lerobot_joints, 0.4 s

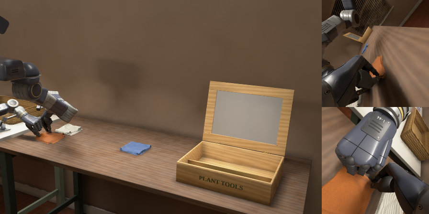R joints -5 58 -64 58 57 -72 -36, 497 100 848, 8 -28 -96, 3 96 -28, 0, tips 15 40 126, 17 53 126, 6 45 63, -10 42 56, -22 41 51. L joints 76 27 -85 96 79 -75 -90, 412 105 848, 26 -29 -92, 9 96 -28, 0, tips 13 -39 124, 17 -52 126, 6 -44 64, -10 -41 57, -22 -41 52. Torso joints 604. Base. Camera -970 -1409 1538, 87 43 -25, 45 -89 2
{"right_j1.pos": -5.3, "right_j2.pos": 57.7, "right_j3.pos": -63.8, "right_j4.pos": 58.4, "right_j5.pos": 57.1, "right_j6.pos": -72.3, "right_j7.pos": -36.4, "right_grip.pos": 0, "right_thumb_x.pos": 15.1, "right_thumb_y.pos": 39.8, "right_thumb_z.pos": 126.0, "right_index_x.pos": 16.6, "right_index_y.pos": 53.4, "right_index_z.pos": 126.2, "right_middle_x.pos": 6.4, "right_middle_y.pos": 44.6, "right_middle_z.pos": 63.2, "right_ring_x.pos": -9.8, "right_ring_y.pos": 41.7, "right_ring_z.pos": 56.3, "right_little_x.pos": -21.8, "right_little_y.pos": 41.5, "right_little_z.pos": 51.1, "left_j1.pos": 75.7, "left_j2.pos": 27.3, "left_j3.pos": -85.3, "left_j4.pos": 95.7, "left_j5.pos": 78.8, "left_j6.pos": -75.3, "left_j7.pos": -89.7, "left_grip.pos": 0, "left_thumb_x.pos": 13.2, "left_thumb_y.pos": -38.8, "left_thumb_z.pos": 124.5, "left_index_x.pos": 17.3, "left_index_y.pos": -52.4, "left_index_z.pos": 126.0, "left_middle_x.pos": 6.1, "left_middle_y.pos": -44.0, "left_middle_z.pos": 63.5, "left_ring_x.pos": -9.7, "left_ring_y.pos": -41.2, "left_ring_z.pos": 57.1, "left_little_x.pos": -21.5, "left_little_y.pos": -40.7, "left_little_z.pos": 51.9, "t1.pos": 604.1, "forward.pos": 0.0, "left.pos": 0.0, "turn_left.pos": 0.0}

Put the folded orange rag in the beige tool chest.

{"right_j1.pos": -2.3, "right_j2.pos": 57.8, "right_j3.pos": -62.4, "right_j4.pos": 62.9, "right_j5.pos": 58.2, "right_j6.pos": -74.3, "right_j7.pos": -36.5, "right_grip.pos": 0, "right_thumb_x.pos": 16.8, "right_thumb_y.pos": 63.6, "right_thumb_z.pos": 116.9, "right_index_x.pos": 20.2, "right_index_y.pos": 31.9, "right_index_z.pos": 117.2, "right_middle_x.pos": 6.4, "right_middle_y.pos": 44.6, "right_middle_z.pos": 63.1, "right_ring_x.pos": -9.8, "right_ring_y.pos": 43.5, "right_ring_z.pos": 55.5, "right_little_x.pos": -21.2, "right_little_y.pos": 40.7, "right_little_z.pos": 51.7, "left_j1.pos": 72.2, "left_j2.pos": 29.7, "left_j3.pos": -83.7, "left_j4.pos": 100.9, "left_j5.pos": 75.7, "left_j6.pos": -75.3, "left_j7.pos": -81.2, "left_grip.pos": 0, "left_thumb_x.pos": 15.9, "left_thumb_y.pos": -48.7, "left_thumb_z.pos": 121.8, "left_index_x.pos": 19.0, "left_index_y.pos": -40.1, "left_index_z.pos": 121.5, "left_middle_x.pos": 6.1, "left_middle_y.pos": -44.8, "left_middle_z.pos": 62.7, "left_ring_x.pos": -10.6, "left_ring_y.pos": -41.9, "left_ring_z.pos": 55.8, "left_little_x.pos": -21.4, "left_little_y.pos": -41.3, "left_little_z.pos": 51.6, "t1.pos": 604.3, "forward.pos": 0.0, "left.pos": 0.1, "turn_left.pos": 0.0}
